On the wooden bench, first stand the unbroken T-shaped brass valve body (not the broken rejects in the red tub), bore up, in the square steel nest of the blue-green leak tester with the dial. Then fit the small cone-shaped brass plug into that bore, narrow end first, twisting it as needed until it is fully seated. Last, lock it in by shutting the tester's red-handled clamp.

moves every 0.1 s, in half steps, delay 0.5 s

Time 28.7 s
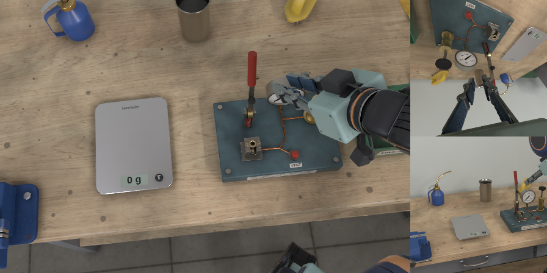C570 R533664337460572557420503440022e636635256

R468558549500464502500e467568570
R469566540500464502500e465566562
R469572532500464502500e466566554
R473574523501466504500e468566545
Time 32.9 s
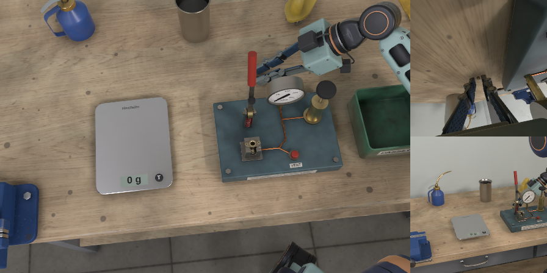C570 R528716371427568498503500400019e620691299

hold
hold
hold
R500496500
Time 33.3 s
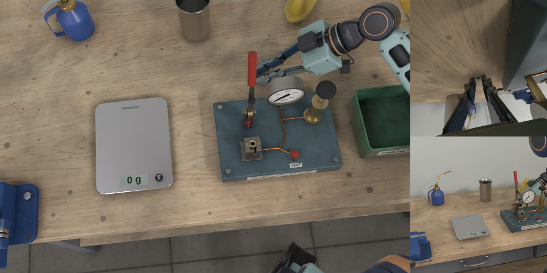C570 R528716371427568498503500400015e620691298

R500484500
R500468500503500497500
R502450500512496491500
R502436500523492484500e498450500
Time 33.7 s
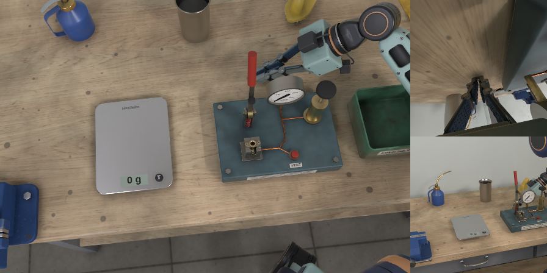C570 R528716371427568498503500400005e620691298

R503432497528490481500
R505430497528488479500
R509430494528486479500
R510430489528484479500e494440493
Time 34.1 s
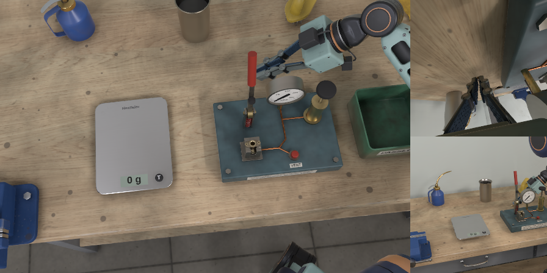C570 R528712371428569499503502400005e620689299

R511434485525484477500e490444494
R512434483525482477500
R511438477523480478500
R511442471523480478500
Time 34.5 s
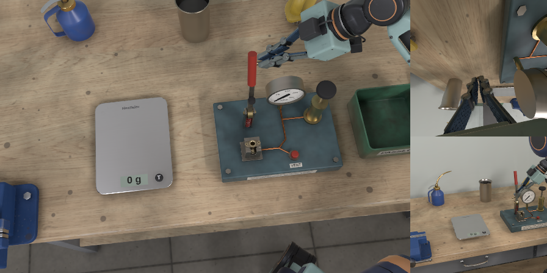C570 R529697371438578509513521403005e620676298

R508444465522480478500e499454480
R509448459522480478500e501458479
R507454451521478476500e505460476
R503462446521478476500e506462474
